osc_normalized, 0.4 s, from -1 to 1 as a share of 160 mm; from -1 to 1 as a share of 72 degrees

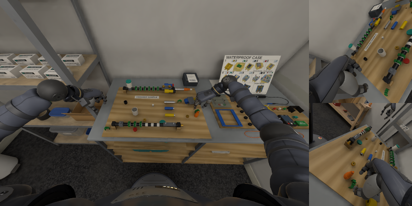R 554 -307 77, 0 1 -100, -10 100 1, 25, tips 15 19 124, 15 75 126, 6 44 74, -10 40 66, -22 39 60. L 469 285 200, 1 5 -100, -91 42 1, 25, tips 15 -19 124, 15 -75 125, 6 -43 74, -10 -40 66, -21 -40 59. Base. Head 0 50. Camera 127 0 631, 64 0 -77, 0 -100 0

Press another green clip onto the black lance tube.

[0.028, -0.005, -0.062, 0.000, 0.002, 0.051, 0.47, 0.000, 0.000, 0.000, 0.000, 0.000, 0.000, 0.000, 0.000, 0.000, 0.000, 0.000, 0.000, 0.000, 0.000, 0.000, 0.042, 0.223, 0.053, -0.030, 0.000, -0.062, 0.48, 0.000, 0.000, 0.000, 0.000, 0.000, 0.000, 0.000, 0.000, 0.000, 0.000, 0.000, 0.000, -0.002, 0.007, 0.005, 0.000, 0.000, 0.000, 0.000, 0.000]
